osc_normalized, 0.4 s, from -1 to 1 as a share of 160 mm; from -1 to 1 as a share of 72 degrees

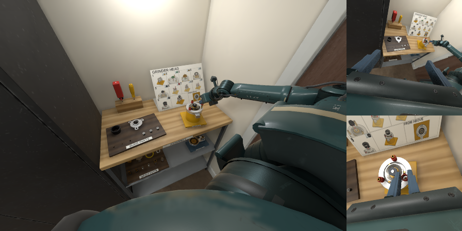R 441 -556 162, 63 -19 -75, -29 -96 0, 16. L 295 182 587, 54 -59 -60, -60 -77 21, 110. Base. Head -38 42. Camera 95 -52 573, 58 -46 -67, -62 -78 0

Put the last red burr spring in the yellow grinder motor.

[0.001, 0.001, -0.056, 0.000, 0.000, 0.000, 0.78, 0.000, 0.000, 0.000, 0.000, 0.000, 0.000, -1.00, 0.000, 0.000, 0.000, 0.000, 0.000]
